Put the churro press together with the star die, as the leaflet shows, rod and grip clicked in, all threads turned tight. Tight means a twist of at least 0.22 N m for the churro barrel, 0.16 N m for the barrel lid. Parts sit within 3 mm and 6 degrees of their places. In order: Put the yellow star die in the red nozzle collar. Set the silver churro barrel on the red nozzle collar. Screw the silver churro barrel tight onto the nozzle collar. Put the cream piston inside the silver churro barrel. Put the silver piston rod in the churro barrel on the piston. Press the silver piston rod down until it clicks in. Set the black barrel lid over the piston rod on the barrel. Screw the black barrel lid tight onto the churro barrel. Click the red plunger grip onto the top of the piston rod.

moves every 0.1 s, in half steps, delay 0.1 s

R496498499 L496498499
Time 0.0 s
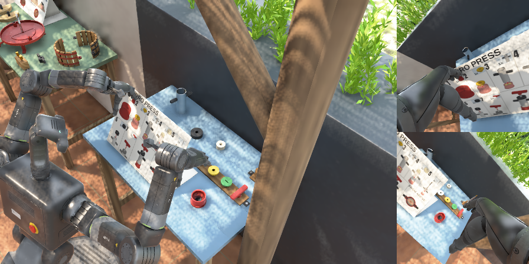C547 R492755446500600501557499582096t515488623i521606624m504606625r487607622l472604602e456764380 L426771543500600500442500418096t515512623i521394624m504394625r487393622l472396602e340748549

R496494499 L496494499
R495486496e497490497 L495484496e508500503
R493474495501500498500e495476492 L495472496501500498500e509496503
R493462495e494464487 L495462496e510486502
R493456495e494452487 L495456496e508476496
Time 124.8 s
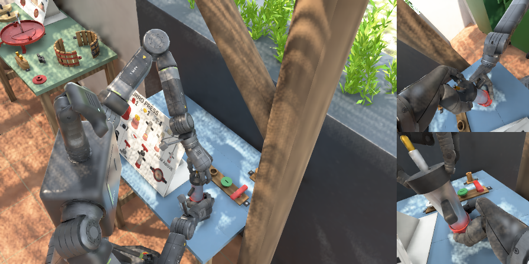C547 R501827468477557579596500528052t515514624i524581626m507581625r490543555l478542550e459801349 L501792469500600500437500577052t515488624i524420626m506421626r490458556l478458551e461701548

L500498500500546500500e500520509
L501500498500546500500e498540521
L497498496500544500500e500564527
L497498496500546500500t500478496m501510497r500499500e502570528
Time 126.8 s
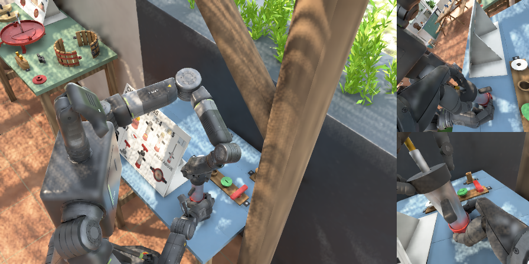C547 R501827468477557579596500528052t516513624i524581626m507581625r490543555l478542550e459801350 L501792468500600499596500471052t514488624i524421626m507421625r490457556l478458551e491725523

L498496499500502500500t501486499i499508499m500507499
L498496499500504500500t500497500i500502500m500502500
L498496499500504500500t500501500i500499500m500499500
L498496499500498500500t500501500i500498500m500498500
L498498499500474500500t500501500i500498500m500498500
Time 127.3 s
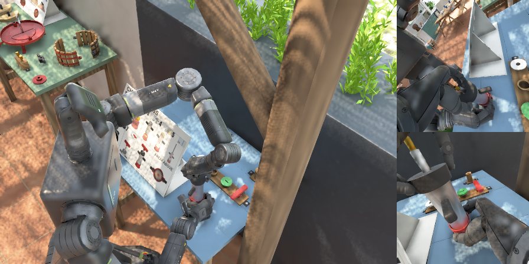C547 R501827468477557579596500528052t516514624i524581626m507581625r490543555l478542550e459801349 L501792468500600499595500469055t515490624i524420626m507420626r490457556l478458551e491725523

L498498499500442500500t500502500i500497500m500497500e485502531
L497498501500408500500t500505500i500494500m500494500r500501502l500501501
L497498501500386500500t500505500i500493500m500493500r500503503l501502505e455500574
L497498501500374500500r500502506l500501503
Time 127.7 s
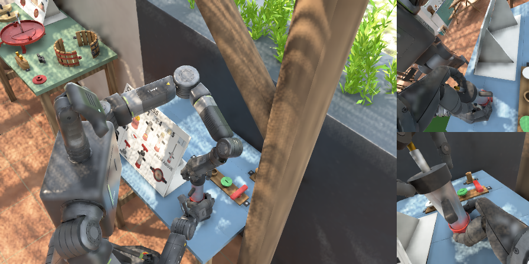C547 R501827468477557579596500528052t516514624i524581626m507581625r490543555l478542550e459801349 L501792468500600500600500503061t514492624i524416626m507416626r490458556l478458551e488726528

L497498501500374500500t501501500i500498500r500501504l501501505e430496588
L497498501500372500500r500500503l501501504
L496498498498376499500r500500502e421490575
L497496496498384499500r500500502l500501502
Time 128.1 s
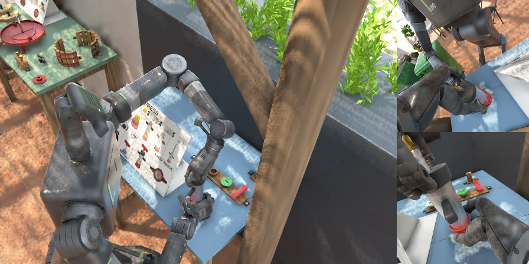C547 R501827468477558578596500528052t516514624i524581626m507581625r490543555l478542550e459801349 L501792469500600501562499579069t515495624i524411626m507411626r490460562l479460557e475725545

L497496496498394499500r500500502l500500502e436474544
L496498498500406500500r500500502
L497498496500420500500r500500502
L497498496500430500500
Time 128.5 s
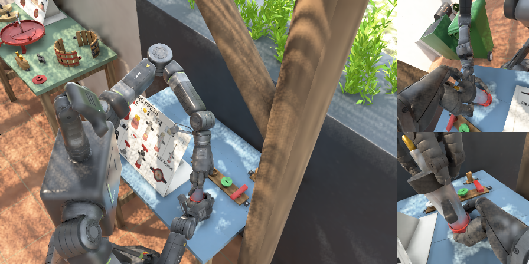C547 R501827468477558578596500528052t516514624i524581626m507581625r490543555l478542550e459801349 L501792469500600501491499600069t515495624i524411626m507411626r490460565l478461559e462721555

L497498496500434500500e481492511
L497498496500434500500e486526515
L499498497500430500500
L503498499501426498500
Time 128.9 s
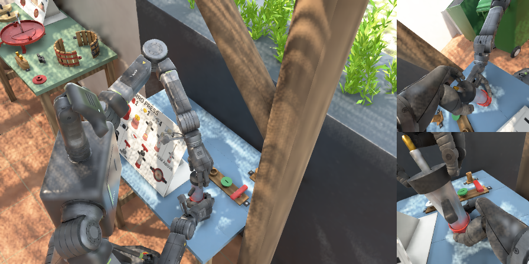C547 R501827468477557578596500528052t516514624i524581626m507581625r490543555l478542550e459801349 L500792468499600500448499585069t515495624i524411626m507411626r490460566l478461560e458720557

L503496499501422498500
L502498496501412498500
L502498496500402500500
L502498496498392499500
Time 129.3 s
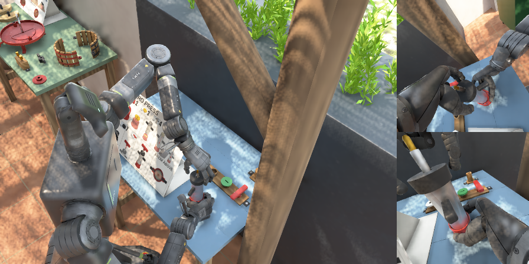C547 R501827468477558578596500528052t516514624i524581626m507581625r490543555l478542550e459801349 L500792469500600501411499546069t515495624i524411626m507411626r490460566l478461560e463724555

L502498496500384500500e603502403
L499498497502376501500
L497498496502374501500e589476368
L497500496504372502500e569434364
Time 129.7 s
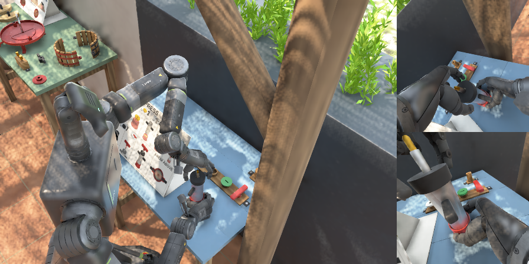C547 R501827468477558578596500528052t515514624i524581626m507581625r490543555l478542550e459801350 L501792469500600499405499470069t515495624i524411626m507411626r490460566l478461560e481725538

L498498499504372500500i500499500e544406374
L498496499504394500500t500494500i500505500m500506500e523430409
L498496499502430501500t500488500i500510500m500512500
Rt503537490i497481496m500483496 L497498501501460503500t500488500i500510500m500512500e502474470
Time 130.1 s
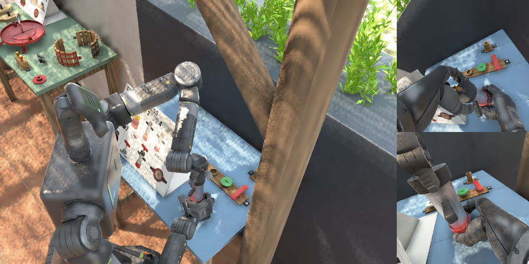C547 R501827468477557579596500528052t516514624i524581626m507581625r490543555l478542550e459801350 L501792468501600500458500409067t515494624i524412626m507412626r490460566l478461560e491712515

L494500499500474504500t500489500i500511500m500512500e484412437
L496500500499474502500t500497500i499500500m499502499e464362396
L498498499501474498500t501489499i499503499m499505498r500499498l500500498e456374394
L500498500501482498500t501481497i499507499m499508497r500500497l501500497e472436435
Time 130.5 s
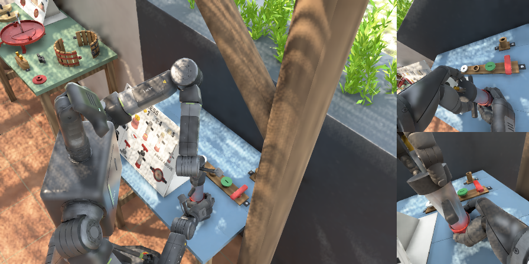C547 R501827468477558578596500528052t515513624i523581625m507581625r490543555l478542550e459801349 L500792468499600500480500402054t515489625i524420626m507420626r490460566l478461560e488697503

L499498502500492500500t501479497i499509499m500510498r500500497
Lt501479497i499511499m500512498r500500497l501499497
Lr500500497
Lm500512497r500500497l500500498
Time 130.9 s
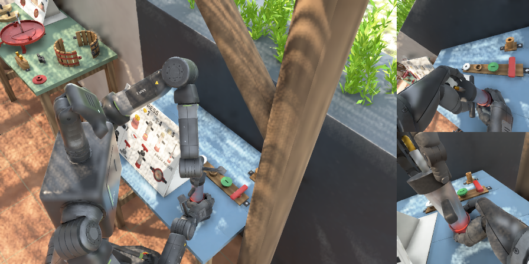C547 R501827468477557579596500528052t515514624i523581625m507581625r490543555l478542550e459801349 L501792468500600500489500401052t515487624i524420626m506420626r490460562l479460556e485689495

L497498501500518500500t501478496r500500497l500500498e504508515
L498498499500548500500e510524543
L497498501500580500500r500499497l500499498e513544578
L496498503500606500500e510564607
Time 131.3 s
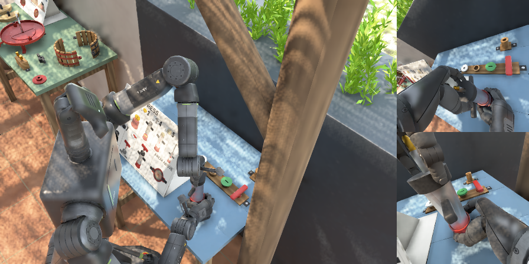C547 R501827468477557579596500528052t515513624i523581625m507581625r490543555l478542550e459801350 L501792468499600500475500403052t516487624i524420626m506420625r490460559l479460554e486691498

L498498504500620500500e492556621
L497500501498626499500t500479497r500499499l500499498e471542624
L498500499499626497500e447532630
L496498498499628497500
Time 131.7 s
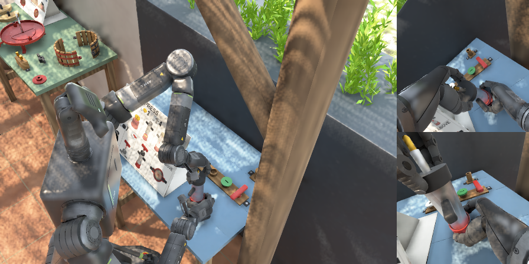C547 R501827468477557579596500528052t515513624i523581625m507581625r490543555l478542550e459801349 L501792468499600500414499449052t516487624i524420626m506420625r490459557l478459552e484701520

L497498501501628498500i499509499r499498499e407514626
L497500501500628500500e404498600
L498498499500610500500t499478497
L498498499498582499500
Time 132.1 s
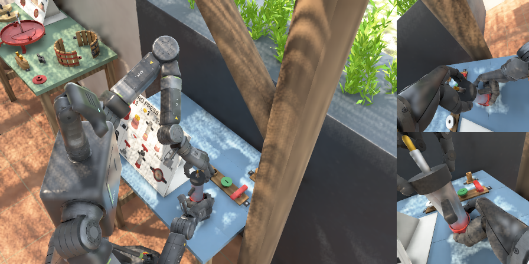C547 R501827468477558578596500528052t515513624i523581625m507581625r490543555l478542550e459801349 L501793469499600501405499533052t516487624i524420626m506420625r490457556l478458551e468704544

L499500497498560499500e476488513
L499500497499550502500e486498511
L498500499499548502500e490506511
L499500502500548500500e494508508
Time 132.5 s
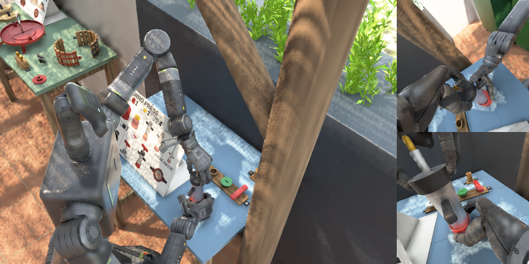C547 R501827468477558579596500528052t515513624i523581625m507581625r490543555l478542550e459801349 L500793468500600501431500573052t515487625i524420626m506420625r490457556l478458551e462701548

L500498500501546498500e498512508
L501500498501546498500e501532516
L499500497500546500500e501556525
L498498499500546500500e499568529
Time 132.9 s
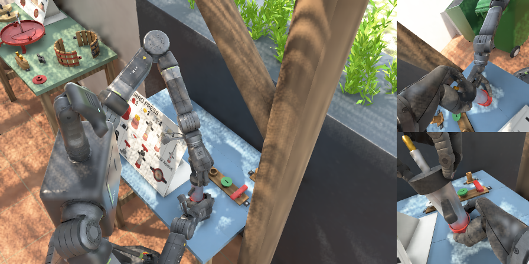C547 R501827468477558579596500528052t515514624i523581625m507581625r490543555l478542550e459801350 L501793469500600500457500590052t514487625i524420626m506420625r490457556l478458551e461704550

L498498499500544500500e502568523
L498500499500560500500e514578513
L498500499500584500500e534584494
L498500499500604500500
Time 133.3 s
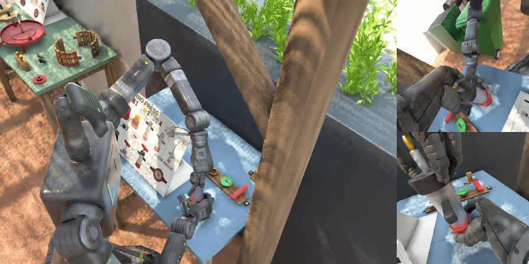C547 R501827468477558578596500528052t515513624i523581625m507581625r490543555l478542550e459801349 L501793469500600501490500599052t514487625i524420626m506420625r490457556l478458551e462718554

L499500497500616500500
L500500496500624500500t502479497i499510499e579512430
L499500497500626500500
Rt502537491i499482497 L496498498500628500500e574500412
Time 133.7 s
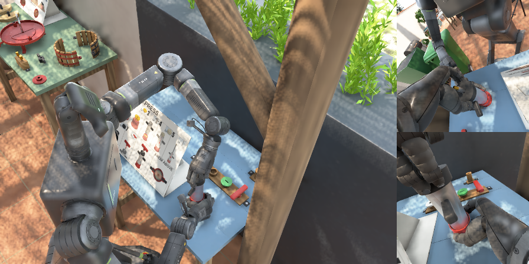C547 R501827468477558578596500528052t515513624i523581625m507581625r490543555l478542550e459801349 L501793469500600500562500579052t514487625i524420626m506420625r490457556l478458551e475727546

L496500498500630500500e566494410
L498500499502620501500e553480415
L498500499503602499500
L496498500503574499500
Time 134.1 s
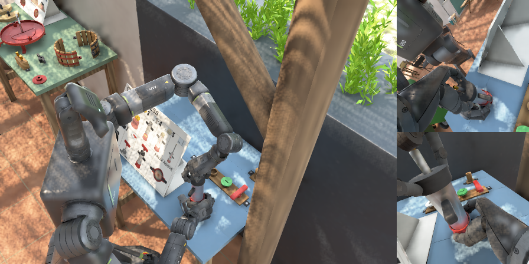C547 R501827468477557579596500528052t515513624i524581625m507581625r490543555l478542550e459801349 L501793468500600499600500504052t515487625i524420626m506420625r490457556l478458551e488726529

L497498501503540499500
hold
hold
L497498501500500500500
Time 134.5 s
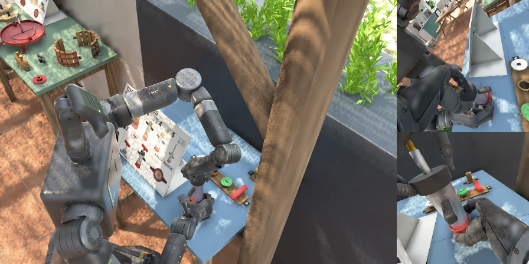C547 R501827468477557579596501528052t515513625i524581625m507581625r490543555l478542550e459802349 L501793468500600500596500471052t515487625i524420626m506420625r490457556l478458551e491726523

Lt500481497i499508499m500510498
Lt500492500i500503500m500504500
L498498499500502500500t500501500i500499500m500499500
L498496499500504500500t500501500m500499500
Lt500501500i500498500m500498500
L498498499500480500500t500501500i500498500m500498500e496496509
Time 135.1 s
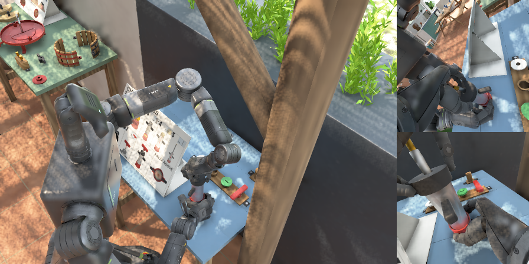C547 R501827468477557578596501528052t515513625i524581625m507581625r490543555l478542550e459802349 L501793468500600500595500469056t515489625i524419626m506419626r490457556l478458551e491726522

L498498499500448500500t500504500i500495500m500496500
L497498501500414500500t500507500i500493500m500493500r500501502l500501501e472500553
L497500501500390500500t500505500r500502506l501502505
L497498501500376500500r500502504l500502504e442500587
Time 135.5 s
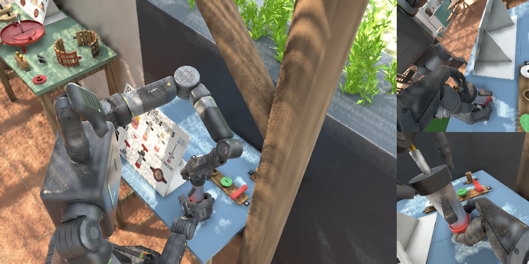C547 R501827468477557578596501528052t515513625i524581625m507581625r490543555l478542550e459801349 L501793468500600500600500500064t515493625i524414626m506414626r490457556l478458551e488726527

L497498501500374500500r500501506l501501506
L497496501500374500500r500501505e425494586
L496498498498374499500t500499500r500501505l501501504
L497498496498380499500r500500502l500500502e424484565
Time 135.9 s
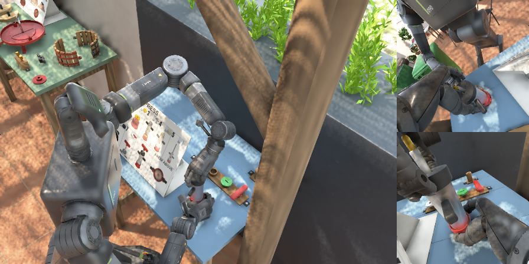C547 R501827468477558578596501528052t515513625i524581625m507581625r490543555l478542550e459801349 L501793469500600501565500576070t515496625i524411626m506411626r490459563l478461557e476726544

L497498496498392499500r500500501l500500501
L499496497501404498500
L497496496500418500500e462464519
L497496496500428500500
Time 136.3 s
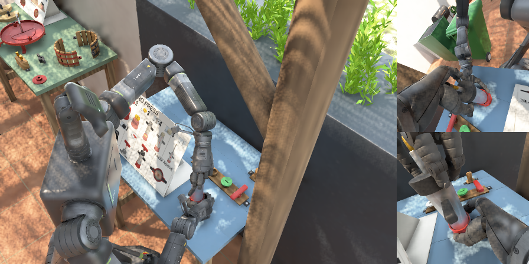C547 R501827468477558578596501528052t515513625i524581625m507581625r490543555l478542550e459801349 L501793469500600501495499600069t515495625i524411626m506411626r490460566l478461559e463722555

L496498498500434500500e480486510
L496498498500436500500e483522516
L498500499500432500500e490544515
L501498498500426500500
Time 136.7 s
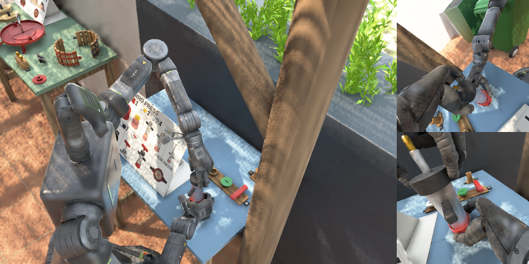C547 R501827468477558578596501528052t515513625i524581625m507581625r490543555l478542550e459801349 L500793469500600501451499587069t515495625i524411626m506411626r490460566l478461559e458719557

L502498496501424498500
L502496496501416498500
L502496496501406498500
L502498496498396499500
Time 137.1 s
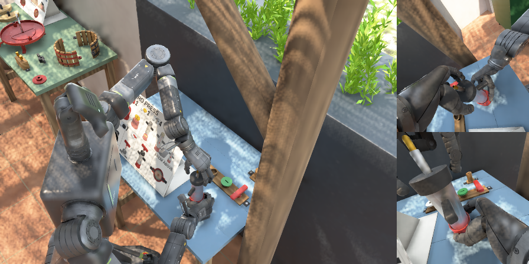C547 R501827468477558578596501528052t515513625i524581625m507581625r490543555l478542550e460802349 L500793469499600501413499550069t515495625i524411626m506411626r490460566l478461559e462725555

L500498496500386500500e603500408
L499498497500378500500
L500498496503374499500e597486374
L497502496504372502500e577446366
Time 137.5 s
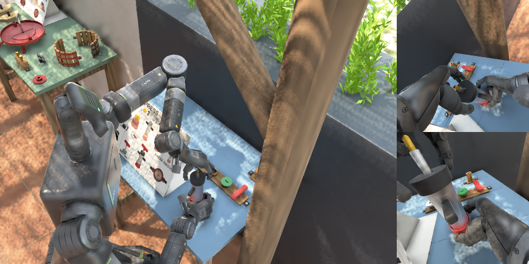C547 R501827468477558578596501528052t515513625i524581625m507581625r490543555l478542550e459801349 L501792469500600499403500476069t515495625i524411626m506411626r490460566l478461559e480726540

L499498497504372502500e551410373
L498496499504384502500t500497500i500504500m500504500e528420398
L497496501502420501500t500492500i500509500m500510500
L497496501502456501500t500490500i500511500m500512500e505482471
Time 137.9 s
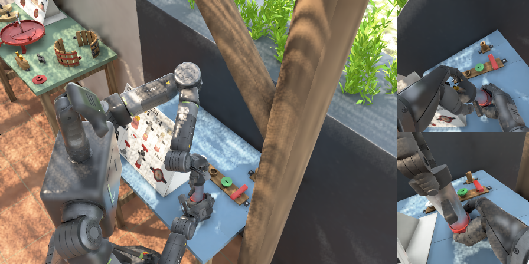C547 R501827468477557578596501528052t515513625i524581625m507581625r490543555l478542550e459801350 L501793468500600499454500411068t515495625i524412626m506412626r490460566l478461559e491714516

L494500499501474503500t500490500i500511500m500512500e498456463
L495500497501476503500t500501500i500502500m500501500e476380413
L496498498500474500500t501492499i499503499m500503498r500500499l501500499e459358389
Rt504537490m499483497 L500496500501476498500t501484498i498506499m499507498r500500497l501500497e458392404
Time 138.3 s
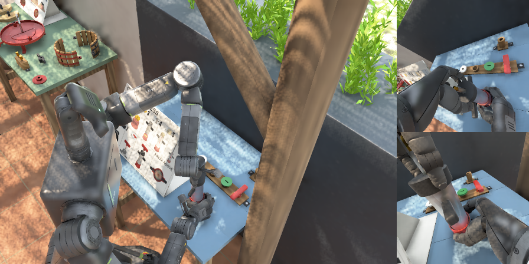C547 R501827468477558578596501528052t514513625i524580625m507581625r490543555l478542550e459801349 L500793468499600500477500403054t515490625i525421626m507421626r490460566l478461559e490703507

L502496501500486500500t502479497i498509499m499510497
L501496503i499509499r500500497l501500497
L500496504500498500500t502479497i499512499m500512498r500500497l501500498
Ll500500498
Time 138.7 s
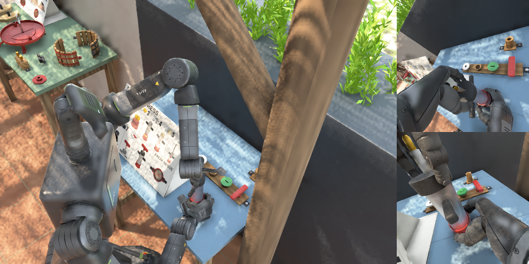C547 R501827468477557579596500528052t515514624i524581625m506581626r490543555l478542550e459801349 L501793468499600500488500401052t515488624i524420625m506420625r490460563l479461556e485689494

Lr500500497l500500498
L496496498500502500500t501478496m500512497l500500498
L496496498500522500500t503466493i498517497m500517495r500499497l500499498e502504514
L497498501500550500500t503463491i498519496m500519494l500499498e507520544
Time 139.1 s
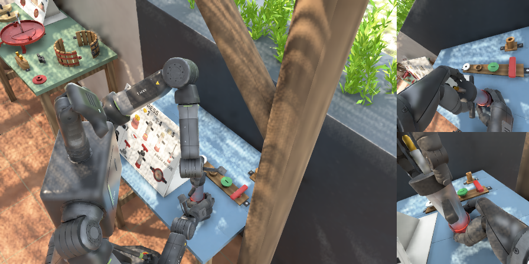C547 R501827468477558578596500528052t515514624i524581625m506581626r490543555l478542550e459801349 L501793468500600500488500401052t515488624i524421626m506421626r490460559l479461554e485689494

L497498501500582500500t502462490i498520496m500520494r500499498e512540580
L497498501500608500500r500499499l500499499e510564612
L497498501498622499500r500499499l500499499e494576635
L497498501498626499500
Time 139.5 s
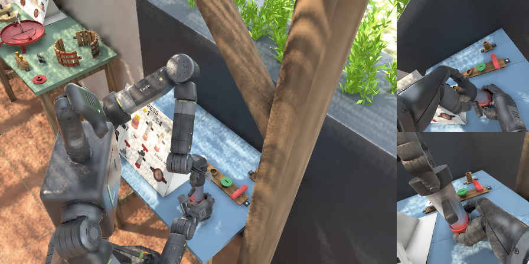C547 R501827468477557579596500528052t515514624i524581625m506581626r490543555l478542550e459801349 L501793468499600501441500419051t516488625i524421626m506422626r490459557l478459552e487697508

L497498501498626499500
L496498498500626500500r500499499e423504620
L496498498500628500500e408502615
L496498498500626500500
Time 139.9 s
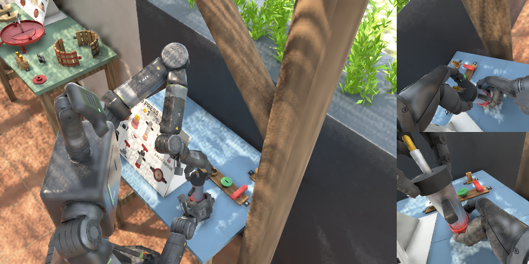C547 R501827468477558578596500528052t515514624i524581625m506581626r490543555l478542550e459801349 L501793469499600500400499492051t516487625i524421626m506422626r490458556l478459551e477703534

L496498498498606499500e428484556
L496498498498578499500e456480525
L496498498499558502500e475492515
L499498497499550502500e483506516
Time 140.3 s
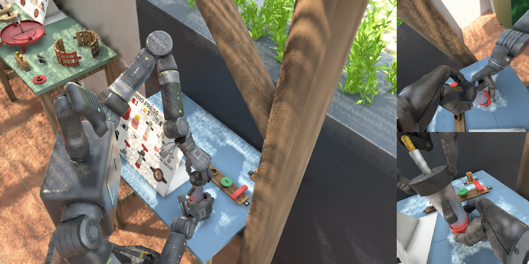C547 R501827468477558578596500528052t515514624i524581625m506581626r490543555l478542550e459801349 L500793469500600501420500560051t516487625i524421626m506421626r490458556l478459551e464701546

L498500499499550502500e488510514
L498500499500548500500e496508507
L498498499500546500500e500510504
L498498499500544500500e500530513
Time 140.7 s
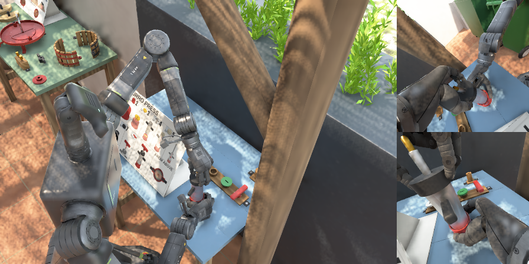C547 R501827468477558579596500528052t515514624i524581625m506581626r490543555l478542550e459801350 L500793469500600500445500584051t515487625i524421626m506421626r490458556l478459551e461702549

L499498497500544500500e498554526
L498498499500544500500e499570529
L498498499500546500500e505572522
L496498498500564500500e518580509
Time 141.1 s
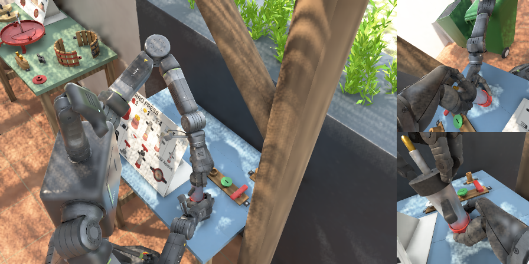C547 R501827468477558578596500528052t515514624i524581625m506581626r490543555l478542550e459801349 L501793468500600500472500596051t515487625i524421626m506421626r490458556l478459551e461712553

L498500499500586500500e535580493
L498500499500606500500
L499498497500618500500
L499498497500624500500e580514428
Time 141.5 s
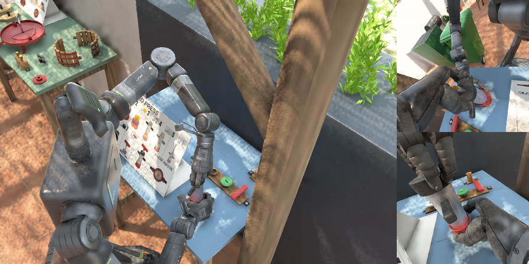C547 R501827468477558578596500528052t516514624i524581625m506581626r490543555l478542550e459801350 L501793469500600500526500597051t515487625i524421626m506421626r490458556l478459551e467726552

L499500497500626500500
L496498498500618500500e570500416
L496498498500600500500
L498498499501572498500
